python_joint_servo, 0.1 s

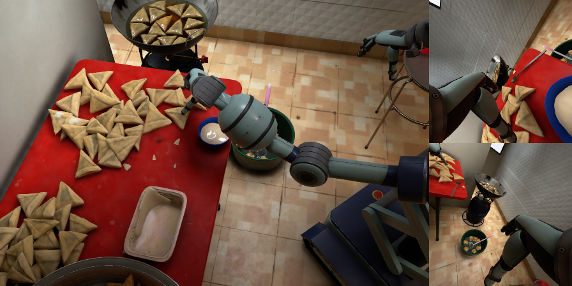R joints 108 10 -82 110 -107 100 -83, 449 69 180, 0 0 -100, 100 0 0, 96, tips 15 -12 123, 21 106 124, 4 106 125, -13 107 122. L joints 63 33 9 55 39 -80 -78, 712 550 104, 42 34 -84, -71 70 -7, 71, tips 15 12 123, 15 -106 124, 7 -43 75, -10 -41 66. Torso joints 190. Camera 41 903 988, 46 -30 -83, -56 -83 0
right.servo_j([1.878, 0.177, -1.436, 1.927, -1.876, 1.751, -1.443])
right.gripper.move(0.096)
right.move_thumb(0.015, -0.012, 0.123)
right.move_index(0.021, 0.106, 0.124)
right.move_middle(0.004, 0.106, 0.125)
right.move_ring(-0.013, 0.107, 0.122)
left.servo_j([1.092, 0.584, 0.150, 0.960, 0.686, -1.394, -1.358])
left.gripper.move(0.071)
left.move_thumb(0.015, 0.012, 0.123)
left.move_index(0.015, -0.106, 0.124)
left.move_middle(0.007, -0.043, 0.075)
left.move_ring(-0.010, -0.041, 0.066)
torso.move(0.190)

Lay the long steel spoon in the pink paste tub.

left.servo_j([1.135, 0.491, 0.186, 0.932, 0.617, -1.439, -1.446])
left.gripper.move(0.072)
left.move_thumb(0.016, 0.012, 0.123)
left.move_middle(0.006, -0.044, 0.075)
